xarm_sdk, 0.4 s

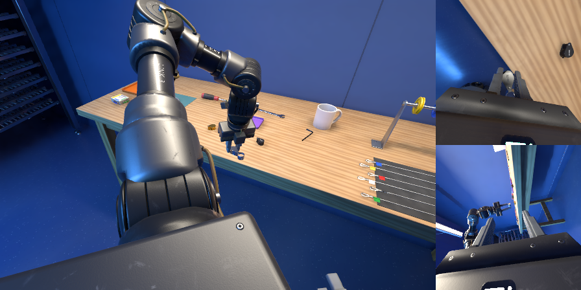R 340 183 50, 21 98 -1, 1 -1 -100, 60. L 312 650 67, 2 26 -96, 100 -7 0, 23. Camera 76 83 542, 24 76 -60, 95 -30 0
right.set_servo_cartesian([340.3, 183.3, 50.1, -90.5, -0.9, -12.4])
right.set_gripper_position(462)
left.set_servo_cartesian([312.3, 649.8, 67.2, 179.9, -15.4, 86.2])
left.set_gripper_position(180)

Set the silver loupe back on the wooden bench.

right.set_servo_cartesian([340.3, 183.4, 49.9, -90.5, -0.9, -12.4])
left.set_servo_cartesian([301.6, 743.8, 35.6, 179.6, -16.3, 79.3])
left.set_gripper_position(4)
